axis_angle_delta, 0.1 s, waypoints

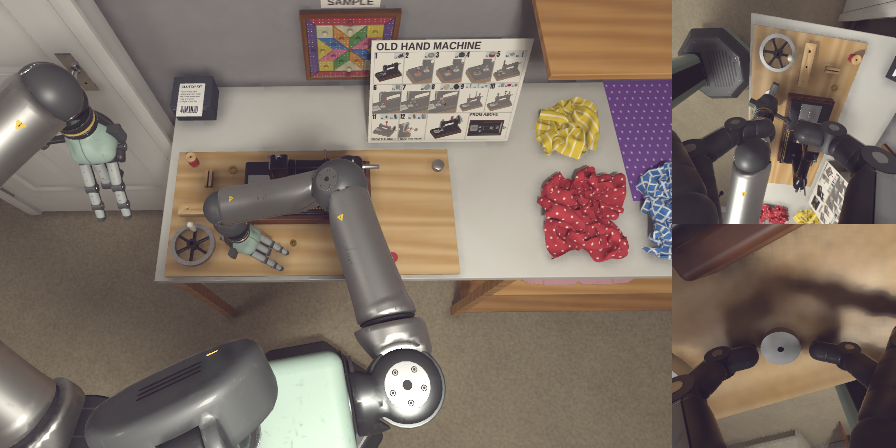R 481 41 17, 0 0 -100, -49 -87 0, 41, tips 0 -30 129, 23 99 133, 0 28 131, -23 101 131. L 544 197 438, -1 0 -100, 100 -9 -1, 16, tips 0 17 129, 23 -103 129, 0 -16 130, -23 -102 129. Base. Camera 88 -142 1199, 34 -5 -94, -17 -99 -1

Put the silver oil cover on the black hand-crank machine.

right position: 0.0 0.0 0.0; rotation: -0.83 -0.42 0.36 0.4; gripper: 3.5; thumb: 0.0 0.5 0.0; index: 0.0 0.4 -0.4; middle: 0.0 -0.4 0.0; ring: 0.0 0.2 -0.2
left position: 0.0 0.0 0.0; gripper: 1.6; thumb: 0.0 0.0 0.0; index: 0.0 0.1 0.0; middle: 0.0 -0.1 0.0; ring: 0.0 0.0 0.0
base: 0.0 0.0 0.0
